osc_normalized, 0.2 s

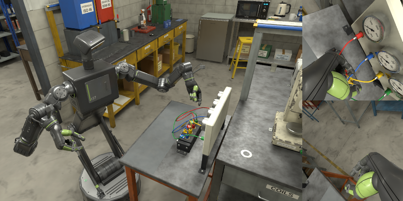R 441 -299 285, 39 77 -51, 64 -62 -44, 10, tips 15 29 125, 15 65 125, 7 43 74, -10 40 66, -21 39 59. L 564 380 244, 63 -63 -45, -10 -64 76, 17, tips 15 -25 124, 15 -70 126, 7 -43 68, -10 -41 60, -22 -40 55. Base. Camera 1182 -529 947, -63 56 -54, 68 74 -3

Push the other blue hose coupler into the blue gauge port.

[0.003, -0.002, -0.002, 0.000, 0.000, 0.000, 0.81, 0.000, 0.000, 0.000, 0.000, 0.000, 0.000, 0.000, 0.000, 0.000, 0.000, 0.000, 0.000, 0.000, 0.000, 0.000, -0.198, -0.123, 0.063, 0.114, -0.104, -0.228, 0.62, 0.000, 0.000, 0.000, 0.000, 0.000, 0.000, -0.006, 0.003, 0.028, 0.001, -0.005, 0.006, 0.002, 0.011, 0.014, 0.000, 0.000, 0.000]
